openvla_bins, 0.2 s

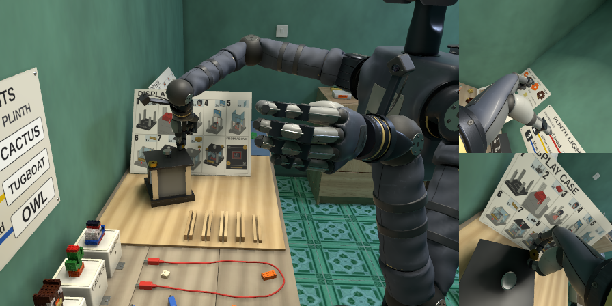R -156 -28 1191, -2 92 40, -1 -40 92, 19, tips 15 28 124, 24 61 125, 6 63 125, -11 43 56, -22 42 51. L 43 -49 435, -98 -19 2, 5 -19 98, 96, tips 15 12 123, 21 -106 124, 4 -106 125, -13 -107 122, -28 -104 102. Base. Camera 608, 3 -92 -40

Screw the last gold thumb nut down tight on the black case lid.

128 129 128 129 106 119 60 128 125 128 128 130 128 128 131 128 128 128 128 128 128 128 128 128 128 128 128 128 255 128 128 128 128 128 128 128 128 128 128 128 128 128 128 128 128 128 128
